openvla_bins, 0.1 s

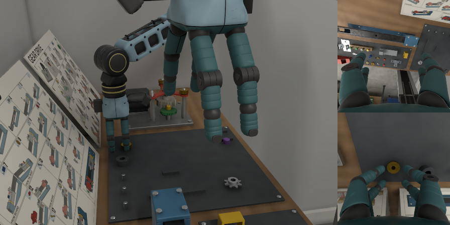R -132 78 865, 2 92 39, 17 38 -91, 35, tips 18 -26 131, 19 26 131, -19 26 131, -19 -25 131. L 38 -12 361, 2 92 39, -31 -37 88, 112, tips 19 66 131, 19 -66 131, -19 -66 131, -19 66 131. Base. Camera 1286, -2 -92 -39

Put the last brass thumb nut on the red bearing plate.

128 128 128 128 128 128 81 128 128 128 128 128 128 128 128 128 128 128 128 128 128 128 128 128 128 255 128 128 128 128 128 128 128 128 128 128 128 128 128 128 128
